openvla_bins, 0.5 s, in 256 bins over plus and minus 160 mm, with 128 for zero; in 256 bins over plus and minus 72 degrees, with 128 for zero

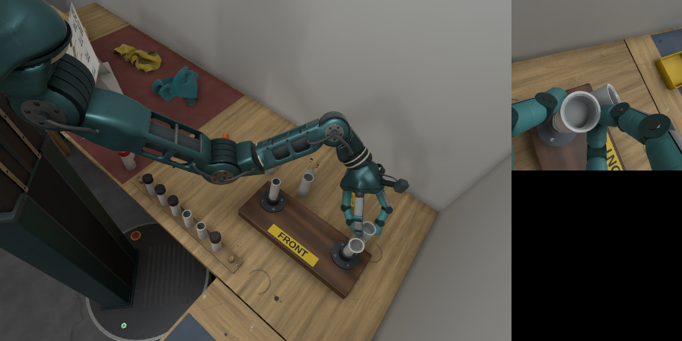R 241 135 686, 1 98 19, -100 3 -6, 20, tips 0 -39 155, 6 4 152, -7 4 152. Base. Camera 832, 6 -58 -81

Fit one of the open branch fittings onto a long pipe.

128 129 130 128 128 128 37 128 112 132 137 133 133 117 133 134 128 128 128
